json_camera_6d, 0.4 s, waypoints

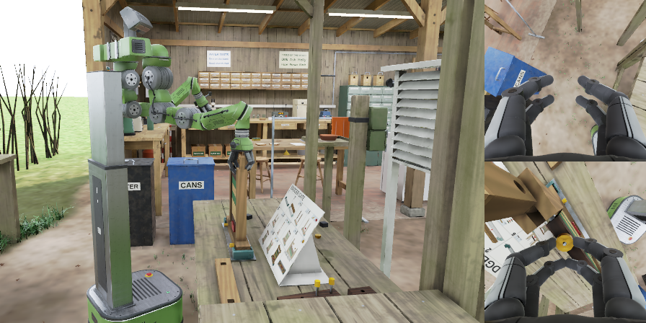R -3 43 1652, -1 98 18, -91 -8 42, 21, tips 18 -19 145, 18 18 145, -18 6 141, -18 -6 141. L -231 -317 2628, 37 73 58, 48 38 -79, 37, tips 18 27 147, 18 -26 146, -18 -26 146, -18 26 146. Base. Camera 1364, 1 -98 -18
{"right": {"position": [-0.003, 0.043, 1.652], "rotation": [-0.424, 0.156, -0.892, -0.906, -0.085, 0.416], "gripper": 0.021, "thumb": [0.018, -0.019, 0.145], "index": [0.018, 0.018, 0.145], "middle": [-0.018, 0.006, 0.141], "ring": [-0.018, -0.006, 0.141]}, "left": {"position": [-0.231, -0.317, 2.628], "rotation": [0.800, -0.563, 0.208, 0.476, 0.384, -0.791], "gripper": 0.037, "thumb": [0.018, 0.027, 0.147], "index": [0.018, -0.026, 0.146], "middle": [-0.018, -0.026, 0.146], "ring": [-0.018, 0.026, 0.146]}, "base": [0.000, 0.000, 0.000]}

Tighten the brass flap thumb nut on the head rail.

{"right": {"position": [-0.001, 0.042, 1.651], "rotation": [-0.564, 0.141, -0.814, -0.826, -0.106, 0.554], "gripper": 0.007, "thumb": [0.018, -0.011, 0.143], "index": [0.018, 0.006, 0.141], "middle": [-0.018, 0.006, 0.142], "ring": [-0.018, -0.006, 0.141]}, "left": {"position": [-0.231, -0.317, 2.628], "rotation": [0.800, -0.563, 0.208, 0.476, 0.384, -0.791], "gripper": 0.037, "thumb": [0.018, 0.026, 0.147], "index": [0.018, -0.026, 0.147], "middle": [-0.018, -0.026, 0.146], "ring": [-0.018, 0.026, 0.146]}, "base": [0.000, 0.000, 0.000]}
